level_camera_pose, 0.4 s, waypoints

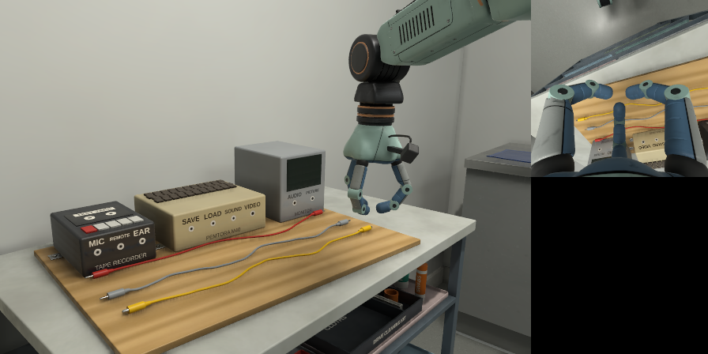R 175 242 745, -2 100 -2, -99 -1 12, 21, tips 0 -19 133, 16 9 132, -16 9 132. Base. Camera 1256, 0 24 97, 100 0 0
R544560436498600498401499512021t500500500i500500500m500500500 B500500500

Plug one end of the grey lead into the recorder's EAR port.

R508566433486598486404490526021
